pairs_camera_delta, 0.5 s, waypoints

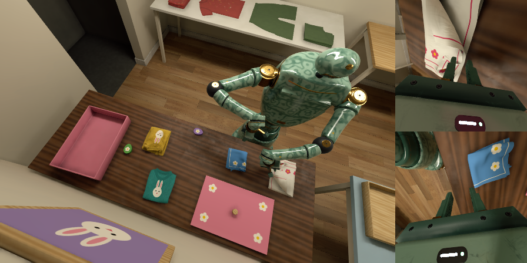R 299 32 1064, -4 42 91, -32 85 -41, 40. L 491 249 1112, 45 52 72, -83 -4 55, 24. Base. Camera 1124, 5 -42 -90

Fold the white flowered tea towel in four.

R: position x=+1 y=+0 z=+0 rotation rx=-0.4 ry=-0.2 rz=+0.1 grip=-1 | L: position x=-11 y=-9 z=-16 rotation rx=+3.5 ry=-9.8 rz=+4.7 grip=+7 | base forward=+0 left=+0 turn_left=+0.0
